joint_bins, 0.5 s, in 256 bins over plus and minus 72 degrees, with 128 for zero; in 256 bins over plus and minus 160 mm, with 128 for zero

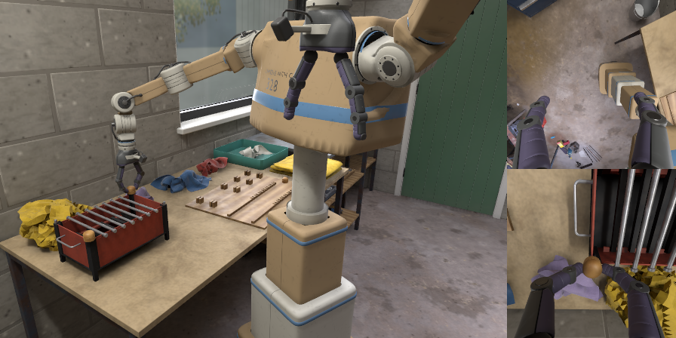R joints 57 51 -73 50 -69 -8 61, 391 -514 155, 2 1 -100, 92 39 2, 24, tips 0 -19 145, 0 21 146. L joints 157 42 -135 110 -84 44 -129, 322 360 559, 0 0 -100, 0 -100 0, 126, tips 0 75 146, 0 -74 147. Torso joints 724. Base. Camera 698 751 672, -52 -79 -34, -84 55 1

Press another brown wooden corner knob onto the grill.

128 128 128 129 128 128 128 21 128 120 132 128 139 133 128 128 128 128 128 128 128 255 128 128 128 128 128 128 128 128 128 128
